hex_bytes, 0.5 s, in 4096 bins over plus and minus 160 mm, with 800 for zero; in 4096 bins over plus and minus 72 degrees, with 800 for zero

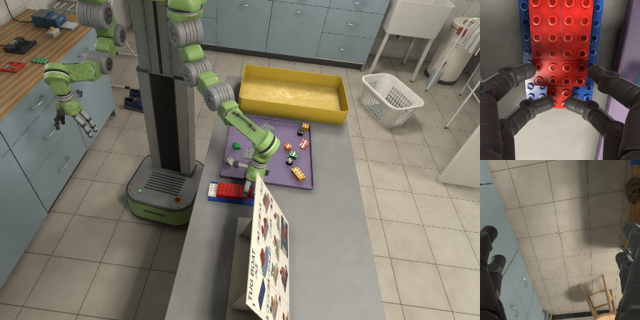R -608 937 1047, 0 100 0, 97 0 -24, 126, tips 18 -74 147, 18 74 147, -18 74 147, -18 -74 147. L 115 1001 822, -14 99 1, 9 0 100, 54, tips 18 36 147, 18 -33 147, -18 -14 140, -18 13 140. Base. Camera 1044, 6 71 70, 100 -8 0

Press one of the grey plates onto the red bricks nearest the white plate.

8008008008008008000008008008008008008008008008008008008007FD7FB7F08008008008808007C98138008108048007378498008E384D800800800
